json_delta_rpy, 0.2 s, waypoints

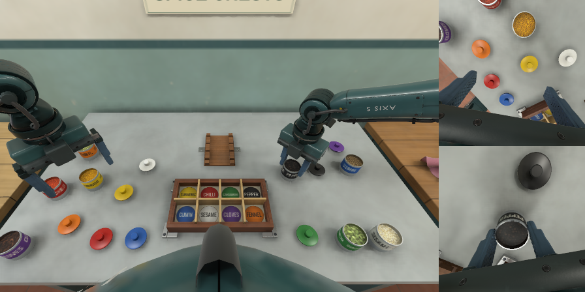R 471 -213 44, 0 0 -100, -70 -71 0, 49. L 367 301 149, 0 0 -100, 70 -71 0, 110. Base. Head 0 46. Camera 110 0 501, 70 0 -72, 0 -100 0

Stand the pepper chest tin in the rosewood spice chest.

{"right": {"position": {"x": 0.0, "y": 0.3, "z": 0.0}, "grip": 0.35}, "left": {"position": {"x": 0.1, "y": 0.0, "z": 0.1}}, "base": {"forward": 0.3, "left": 0.1, "turn_left": 0.0}}
